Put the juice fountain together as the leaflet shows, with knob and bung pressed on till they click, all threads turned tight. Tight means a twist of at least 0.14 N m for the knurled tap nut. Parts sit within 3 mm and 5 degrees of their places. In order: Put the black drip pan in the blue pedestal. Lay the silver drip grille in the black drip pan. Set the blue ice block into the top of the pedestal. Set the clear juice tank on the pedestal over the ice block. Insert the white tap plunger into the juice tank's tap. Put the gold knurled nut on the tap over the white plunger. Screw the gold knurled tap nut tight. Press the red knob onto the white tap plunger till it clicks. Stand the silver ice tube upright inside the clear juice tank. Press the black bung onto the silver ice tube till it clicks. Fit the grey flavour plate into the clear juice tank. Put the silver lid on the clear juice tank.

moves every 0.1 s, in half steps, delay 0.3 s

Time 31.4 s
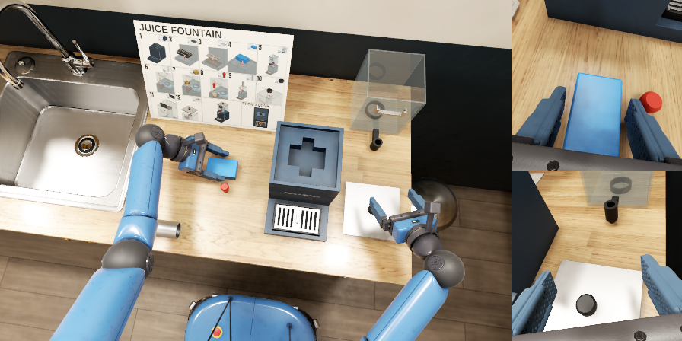C571 R583723306483557580598500521094e543703197 L471742333573567490486500401067e430683262

L498498499500500500460
L498498499500500500460
L500500500500500500460
hold
L501500498500500500460
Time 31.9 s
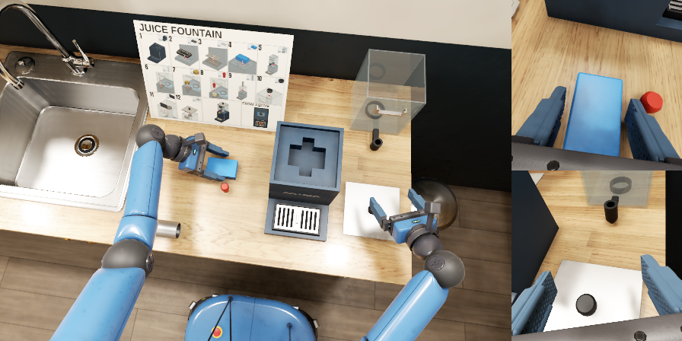C571 R583723306483557580598500521094e543703197 L471742334573568490486500401067e430683262

L501498498500500500490
L500498500500500500490
L500490500500500500490
L500476500
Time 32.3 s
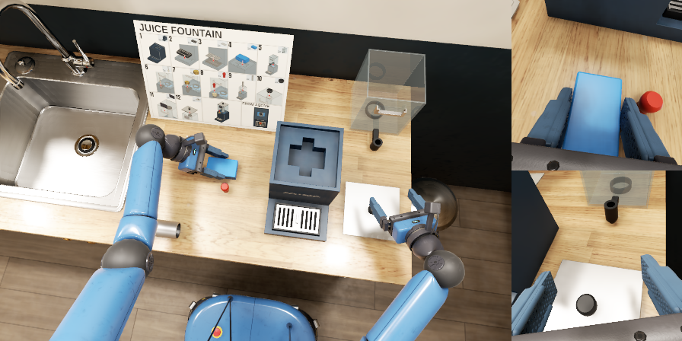C571 R583723306483557580598500521094e543703197 L471742334573568490486500401054e430683262

L504452500
L511426498500498500500
L522400498500496500500
L536384496
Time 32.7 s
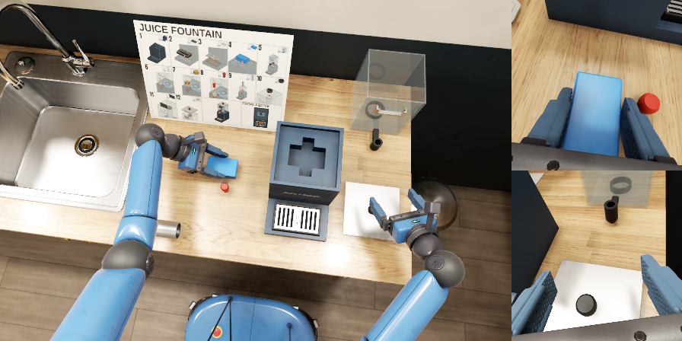C571 R583723306483557580598500521094e543703197 L471738334573568490486500401054e430684260

L550380493
L561384491
L578396486499504497500
L592412483499508497500
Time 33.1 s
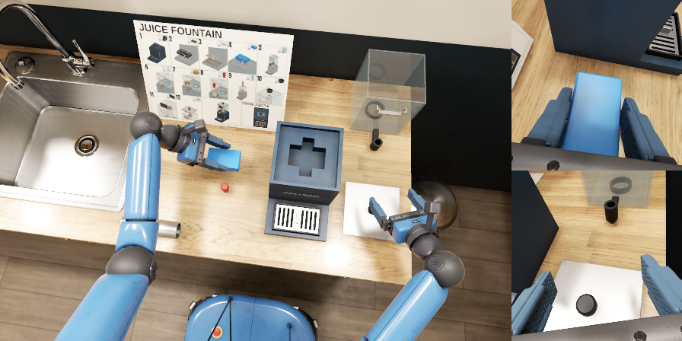C571 R582723306483557580598500521094e543703197 L477716333573568492488500401054e433685259

L607434482500512500500
L618458480500512500500
L626484483
L624506488
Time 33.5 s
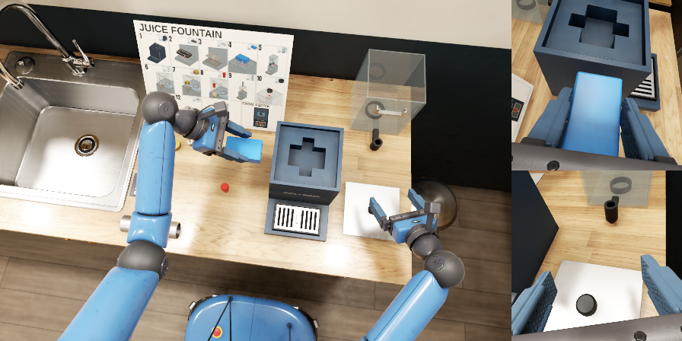C571 R583723306483557580598500521094e543703197 L495695330573568488484500401054e442681263

L600522494500494500500
L573532499502488501500
L540528502503490499500
L514520503
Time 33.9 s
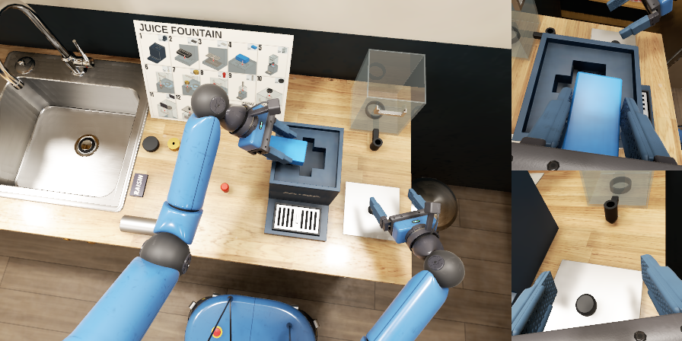C571 R583723306483557580598500521094e543703197 L522693327572568485480499402054e454677264

hold
hold
L498500499
hold
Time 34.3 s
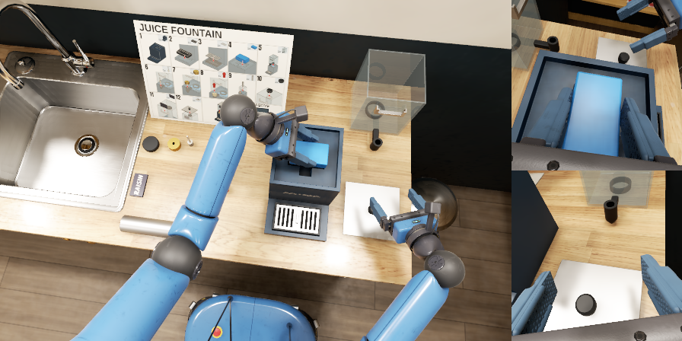C571 R583723306483557580598500521094e543703197 L530698327573568490485500401054e456678263

L500500500
L497500501498498499500
L495500502496498500500
L495502502
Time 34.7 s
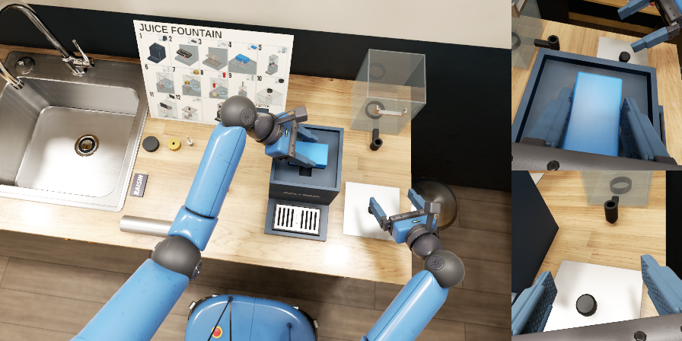C571 R583723306483557580598500521094e543703197 L530698327573568490486500401054e456678262

L499506502
L500510500
L501510498
L501510498
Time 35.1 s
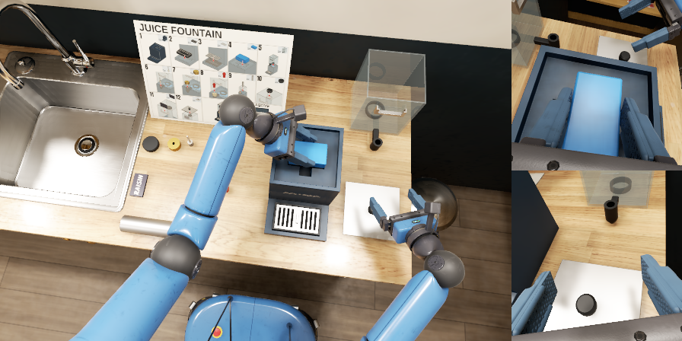C571 R583723306483557580598500521094e543703197 L529699328573568489486498401054e456677263

L499510497
L498510499
L500510500
L500508500
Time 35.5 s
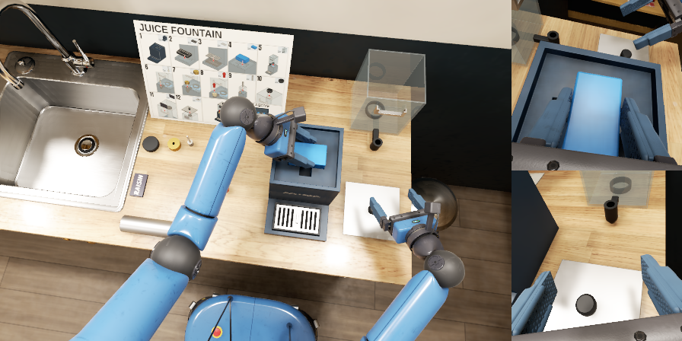C571 R583723306483557580598500521094e543703197 L530701328573568489486498401054e456678263

L498510499
L498510499
L501510498
L501508498
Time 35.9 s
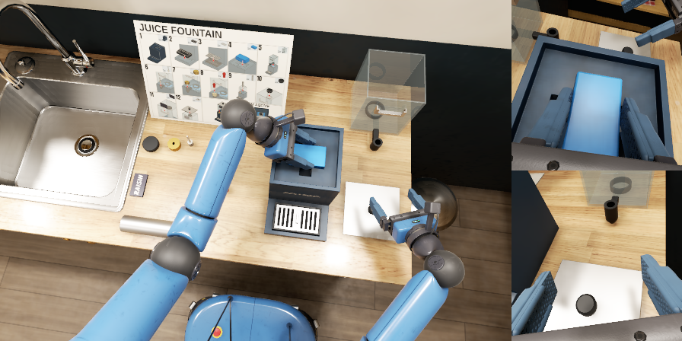C571 R583723306483557580598500521094e543703197 L530704328573568489486498401054e456678262

L500510500
L500510500
hold
L498504499
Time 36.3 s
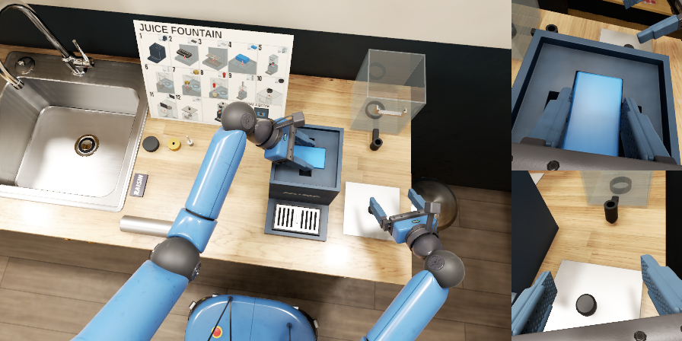C571 R583723306483557580598500521094e543703197 L529706328573568489486499401054e455679262

hold
hold
L500500500500500500500
hold
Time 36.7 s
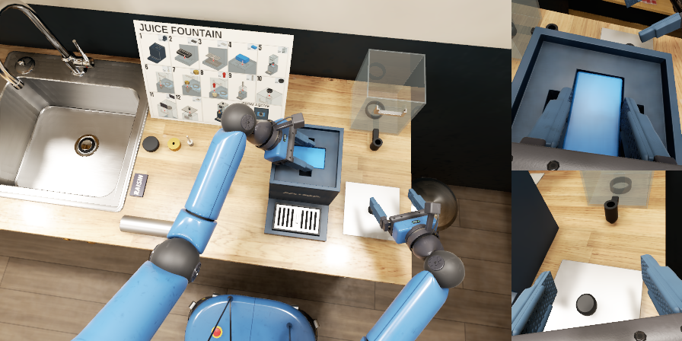C571 R583723306483557580598500521094e543703197 L530707328573568489486499401054e455679262

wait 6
L500500500500500500510
hold
hold
hold
